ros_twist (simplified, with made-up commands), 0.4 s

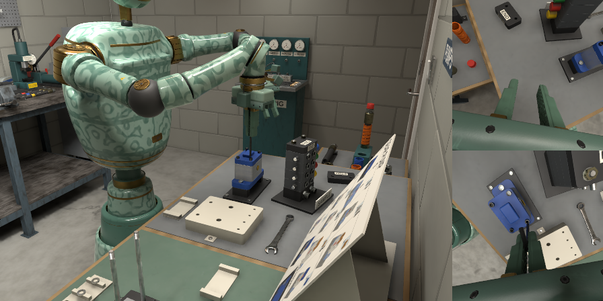R 556 -112 200, 0 0 -100, 95 -32 0, 4. L 516 173 176, 48 -32 -82, -54 -84 0, 30. Base. Camera 908 -1000 506, -41 84 -35, 90 43 0

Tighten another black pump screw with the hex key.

right_twist: {linear: {x: 0.001, y: 0.005, z: -0.015}, angular: {x: 0.01, y: -0.01, z: 0.03}}
right_gripper: {position: 0.000}
left_twist: {linear: {x: 0.000, y: 0.000, z: 0.000}, angular: {x: 0.00, y: 0.00, z: 0.00}}
left_gripper: {position: 0.030}
cmd_vel: {linear: {x: 0.000, y: 0.000}, angular: {z: 0.000}}
